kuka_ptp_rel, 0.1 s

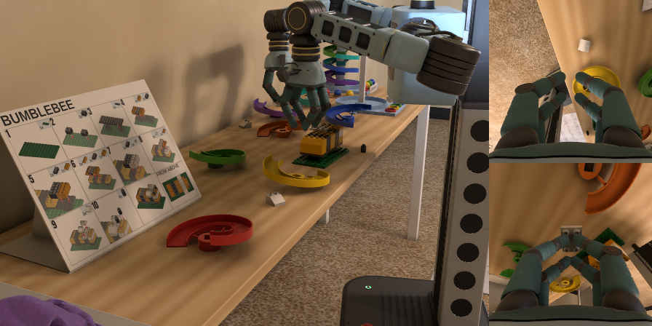R joints 106 36 -103 106 -72 76 46, 431 -72 149, -5 16 -99, -94 -35 -1, 5, tips 18 -9 131, 19 12 132, -19 5 130, -19 -5 130. L joints 100 103 -84 130 -80 103 -1, 310 389 190, -1 -2 -100, 87 -50 0, 13, tips 19 14 131, 19 -15 131, -19 -14 131, -19 14 131. Torso joints 569. Base. Camera 188 1657 492, 19 -94 -30, -98 -20 0

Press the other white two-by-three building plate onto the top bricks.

R: PTP_REL {A1 0.13, A2 -1.38, A3 1.19, A4 2.76, A5 0.57, A6 0.69, A7 -3.15}
R: GRIP(0.0)
L: GRIP(13.4)
